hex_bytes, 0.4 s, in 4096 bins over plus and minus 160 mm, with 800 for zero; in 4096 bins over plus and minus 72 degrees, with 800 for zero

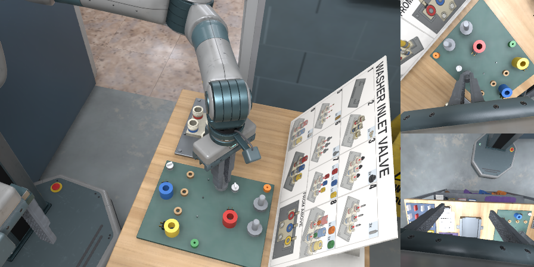R -256 538 172, 0 100 0, 36 0 93, 128. L 51 733 460, 0 100 0, -78 0 -63, 13. Camera 776, 0 78 63, 100 0 0

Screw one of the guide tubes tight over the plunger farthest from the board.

8008008008008008000007637865738037FE6C2FFF
